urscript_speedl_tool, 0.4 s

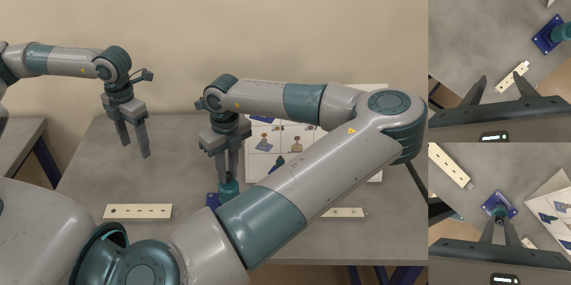R -2 659 633, 0 100 0, 82 0 58, 24. L -260 616 718, 0 100 0, 77 0 -64, 77. Base. Camera 1654, -4 65 76, 100 6 0

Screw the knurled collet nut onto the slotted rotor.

speedl(in_tool([0.001, -0.002, 0.003, 0.01, 0.00, 1.57]), a=5) # right
rq_move(254) # right
speedl(in_tool([0.000, 0.000, 0.000, 0.00, 0.00, 0.00]), a=5) # left
rq_move(102) # left
set_base([0.000, 0.000, 0.000])
